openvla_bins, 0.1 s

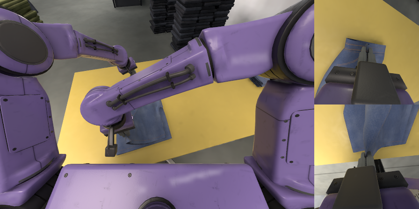R -126 112 419, -1 53 85, 95 -25 17, 6. L -153 -208 676, 14 5 99, 91 -41 -10, 7. Base. Head 0 58. Camera 1342, 0 -53 -85

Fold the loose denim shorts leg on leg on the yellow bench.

129 127 129 128 129 130 20 132 127 128 128 129 129 20 128 128 130 128 128
